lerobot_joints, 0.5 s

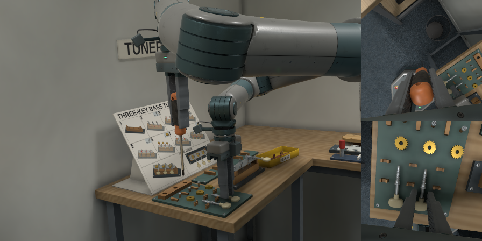R joints 76 4 -97 97 -105 84 -77, 491 99 31, -1 -1 -100, -14 -99 1, 22. L joints 97 62 -79 118 101 -104 111, 502 350 300, -1 0 -100, 80 -59 0, 33. Torso joints 787. Base. Camera 67 1153 475, 47 -86 -19, -88 -46 -6
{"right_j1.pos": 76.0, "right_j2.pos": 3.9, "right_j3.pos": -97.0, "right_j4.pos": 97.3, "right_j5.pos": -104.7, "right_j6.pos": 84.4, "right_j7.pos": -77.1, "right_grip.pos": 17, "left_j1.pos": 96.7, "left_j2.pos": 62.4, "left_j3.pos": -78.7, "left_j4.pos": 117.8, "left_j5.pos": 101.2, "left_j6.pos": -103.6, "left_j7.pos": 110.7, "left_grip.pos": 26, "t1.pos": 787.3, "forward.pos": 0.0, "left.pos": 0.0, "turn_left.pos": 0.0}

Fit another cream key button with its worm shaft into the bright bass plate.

{"right_j1.pos": 75.3, "right_j2.pos": 4.1, "right_j3.pos": -97.7, "right_j4.pos": 97.2, "right_j5.pos": -105.9, "right_j6.pos": 83.6, "right_j7.pos": -77.4, "right_grip.pos": 17, "left_j1.pos": 96.7, "left_j2.pos": 62.4, "left_j3.pos": -78.7, "left_j4.pos": 117.8, "left_j5.pos": 101.3, "left_j6.pos": -103.6, "left_j7.pos": 110.7, "left_grip.pos": 18, "t1.pos": 787.3, "forward.pos": 0.1, "left.pos": -0.1, "turn_left.pos": 0.0}
